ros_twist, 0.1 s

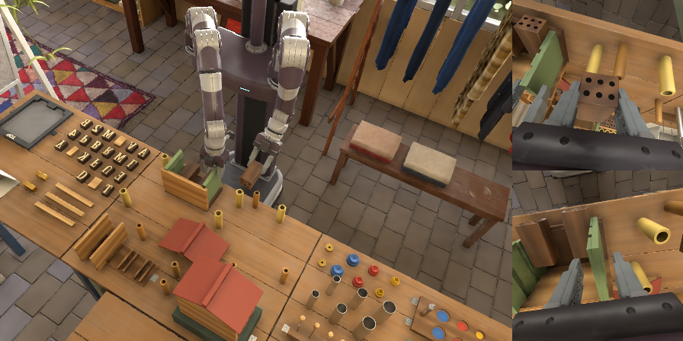R 453 121 157, 5 -1 -100, -4 100 -2, 44. L 361 252 174, 59 -9 -80, 1 99 -11, 48. Base. Camera 1193 628 1352, -55 -25 -80, -49 87 6

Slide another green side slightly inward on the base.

right_twist: {linear: {x: 0.000, y: -0.004, z: -0.103}, angular: {x: 0.00, y: 0.00, z: 0.00}}
right_gripper: {position: 0.044}
left_twist: {linear: {x: 0.000, y: 0.000, z: 0.000}, angular: {x: 0.00, y: 0.00, z: 0.00}}
left_gripper: {position: 0.039}
cmd_vel: {linear: {x: 0.000, y: 0.000}, angular: {z: 0.00}}
